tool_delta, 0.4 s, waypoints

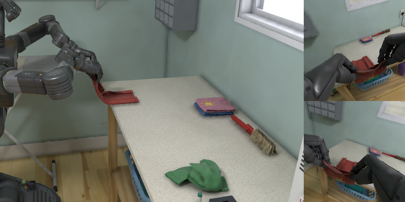R -257 632 1702, 9 88 47, 93 -24 27, 0, tips 15 38 126, 20 53 126, 4 52 127, -13 47 121, -28 49 109. L -287 632 1806, 32 88 -34, -93 23 -27, 0, tips 15 -38 126, 22 -50 126, 4 -52 125, -13 -47 122, -28 -49 109. Base. Camera 1638, 1 40 92, 100 -3 0

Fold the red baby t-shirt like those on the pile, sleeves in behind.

R496528504510500504500t503523491i500487495m501493497l500501500 L500472506490500496500t502478492i498512495m501505498r500500500l500500500 B500500500
